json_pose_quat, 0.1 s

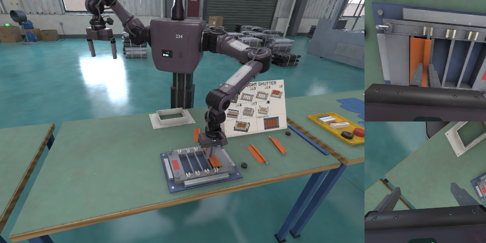R 344 -294 1213, 0 0 -100, 0 100 0, 110. L 510 295 852, 0 0 -100, 50 -87 0, 11. Base. Camera 1172 325 1449, -82 -20 -54, -26 96 3
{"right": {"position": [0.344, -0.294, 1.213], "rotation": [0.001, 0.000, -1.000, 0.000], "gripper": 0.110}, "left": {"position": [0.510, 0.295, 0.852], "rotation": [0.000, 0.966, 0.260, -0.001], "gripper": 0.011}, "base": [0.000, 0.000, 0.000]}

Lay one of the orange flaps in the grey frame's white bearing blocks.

{"left": {"position": [0.511, 0.296, 0.846], "rotation": [0.004, 0.966, 0.259, 0.002], "gripper": 0.000}}
